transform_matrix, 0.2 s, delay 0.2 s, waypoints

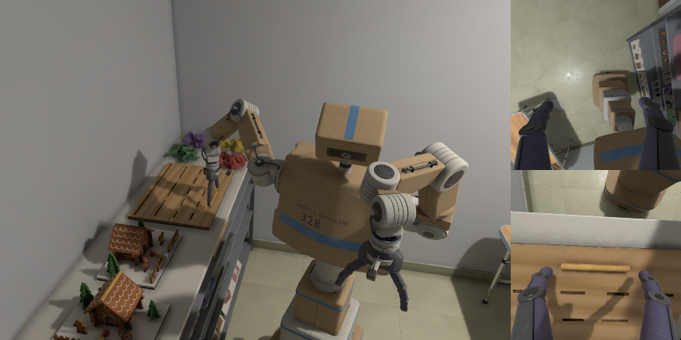R -175 -629 53, 1 1 -100, 95 31 1, 126, tips 0 -75 146, 0 74 147. L 398 187 401, 0 0 -100, 0 -100 0, 126, tips 0 75 146, 0 -74 147. Base. Camera 1082 227 1094, -76 -39 -51, -47 88 3
right matrix: -0.309 0.951 0.011 -0.175 0.951 0.309 0.006 -0.629 0.002 0.012 -1.000 0.053; gripper: 0.126; thumb: 0.000 -0.075 0.146; index: 0.000 0.074 0.147
left matrix: 1.000 0.000 -0.002 0.398 0.000 -1.000 0.001 0.187 -0.002 -0.001 -1.000 0.401; gripper: 0.126; thumb: 0.000 0.075 0.146; index: 0.000 -0.074 0.147
base: 0.000 0.000 0.000

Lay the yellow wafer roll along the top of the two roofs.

right matrix: -0.300 0.954 0.012 -0.175 0.954 0.300 0.004 -0.629 0.001 0.013 -1.000 0.040; thumb: 0.000 -0.074 0.146
left matrix: 1.000 0.000 -0.001 0.398 0.000 -1.000 0.000 0.186 -0.001 0.000 -1.000 0.401
